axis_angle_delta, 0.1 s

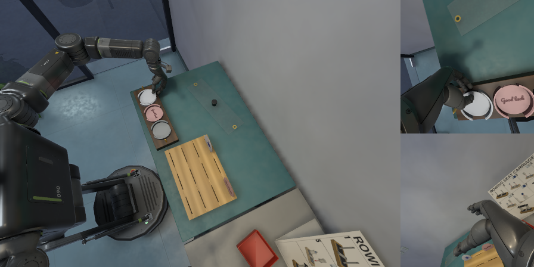R 461 -370 427, 41 90 -14, 91 -41 0, 96, tips 15 -12 123, 21 106 124, 4 106 125, -13 107 122, -28 104 102. L 461 363 59, -62 -30 -73, -65 -32 69, 14, tips 15 -33 124, 24 -61 125, 6 -63 126, -10 -40 66, -21 -39 60. Base. Camera 472 -249 840, 13 36 -92, 93 -37 -1

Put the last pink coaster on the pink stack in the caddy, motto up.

right position: 0.1 0.0 0.0
left position: 0.5 0.3 1.0; rotation: 0.43 -0.90 0.00 2.5; gripper: 1.4; thumb: 0.0 0.0 0.0; index: 0.0 -0.1 0.0; middle: 0.0 0.1 0.0; ring: 0.0 0.0 0.0; little: 0.0 0.0 0.0
base: 0.0 0.0 0.0
